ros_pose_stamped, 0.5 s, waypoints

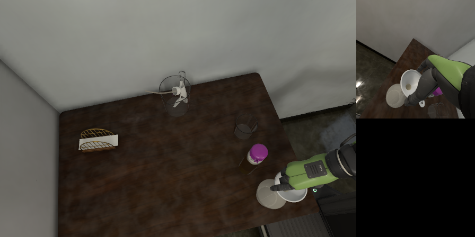R 354 -175 227, 1 0 -100, 100 -8 1, 56, tips 15 -2 125, 15 95 126, 7 43 69, -10 41 62. Camera 644 -120 898, -5 -43 -90, -98 20 -5
pose: {position: {x: 0.3536, y: -0.1749, z: 0.2269}, orientation: {x: 0.734, y: 0.679, z: 0.004, w: 0.001}}
gripper: {position: 0.0563}
thumb: {thumb_x: 0.0154, thumb_y: -0.0022, thumb_z: 0.1248}
index: {index_x: 0.0149, index_y: 0.0946, index_z: 0.1258}
middle: {middle_x: 0.0067, middle_y: 0.0435, middle_z: 0.0695}
ring: {ring_x: -0.0099, ring_y: 0.0411, ring_z: 0.0620}

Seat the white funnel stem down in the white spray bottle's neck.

pose: {position: {x: 0.3545, y: -0.1752, z: 0.2107}, orientation: {x: 0.730, y: 0.683, z: 0.006, w: 0.004}}
gripper: {position: 0.0413}
thumb: {thumb_x: 0.0144, thumb_y: 0.0008, thumb_z: 0.1248}
index: {index_x: 0.0150, index_y: 0.0906, index_z: 0.1264}
middle: {middle_x: 0.0066, middle_y: 0.0435, middle_z: 0.0701}
ring: {ring_x: -0.0099, ring_y: 0.0411, ring_z: 0.0610}
